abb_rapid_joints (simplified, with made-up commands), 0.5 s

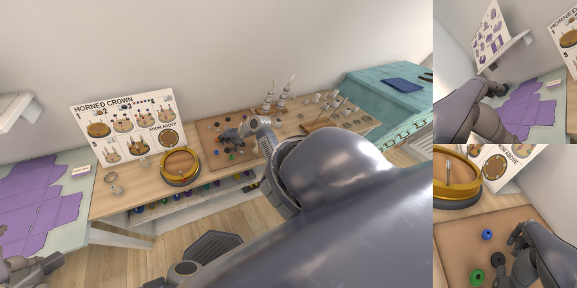R joints 94 29 -69 98 53 -79 -32, 421 -363 35, -3 11 -99, 96 28 0, 26, tips 16 19 107, 16 75 108, 6 44 74, -10 40 66, -21 40 59. L joints -81 29 126 141 22 -66 -44, 400 329 202, 54 17 -83, -79 -24 -56, 96, tips 15 12 123, 21 -106 124, 4 -106 125, -13 -107 122, -28 -104 102. Torso joints 560. Base. Head -37 52. Camera 92 -46 635, 50 -37 -78, -60 -80 0
T_ROB_R: MoveAbsJ [94.0,28.8,-68.7,97.9,53.4,-79.0,-31.7], v10, fine, tool0;
T_ROB_R: g_MoveTo 25.6;
T_ROB_R: Set_thumb [16.4,18.6,106.8];
T_ROB_R: Set_index [16.3,74.7,107.8];
T_ROB_R: Set_middle [6.0,43.7,74.2];
T_ROB_R: Set_ring [-9.7,40.4,66.3];
T_ROB_R: Set_little [-20.9,39.6,59.3];
T_ROB_L: MoveAbsJ [-80.8,29.2,126.5,141.0,22.0,-65.9,-43.7], v10, fine, tool0;
T_ROB_L: g_MoveTo 96.0;
T_ROB_L: Set_thumb [15.0,12.0,123.1];
T_ROB_L: Set_index [21.1,-105.7,124.2];
T_ROB_L: Set_middle [4.0,-106.2,125.3];
T_ROB_L: Set_ring [-12.5,-106.9,121.5];
T_ROB_L: Set_little [-28.1,-104.4,102.2];
Set_torso [560.2];
Set_base [0.0,0.0,0.0];
Set_head [-36.8,51.6];

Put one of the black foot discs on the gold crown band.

T_ROB_R: MoveAbsJ [94.6,28.2,-69.0,97.8,53.0,-78.9,-32.5], v10, fine, tool0;
T_ROB_R: Set_thumb [16.5,19.1,107.1];
T_ROB_R: Set_index [15.9,75.1,107.8];
T_ROB_R: Set_middle [6.1,43.7,74.1];
T_ROB_R: Set_ring [-9.8,40.4,66.2];
T_ROB_R: Set_little [-21.5,39.5,58.9];
Set_base [-0.3,-0.1,0.0];
